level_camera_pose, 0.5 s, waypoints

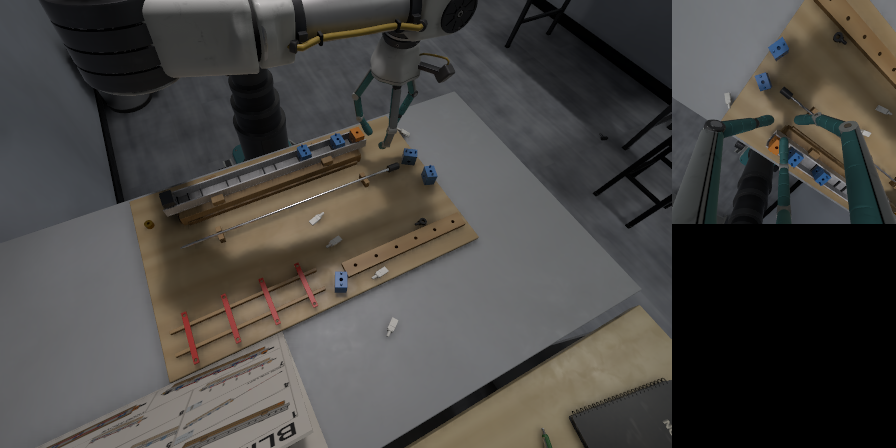R 107 504 495, -1 100 0, -82 -1 -57, 35, tips 0 -24 199, 21 13 199, -20 12 200. Base. Camera 607, 3 87 49, 100 -3 0
R527626374499600500418499443035t500500500i500500500m500500500 B500500500

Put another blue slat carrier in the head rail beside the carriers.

R543630376500600500438500421035
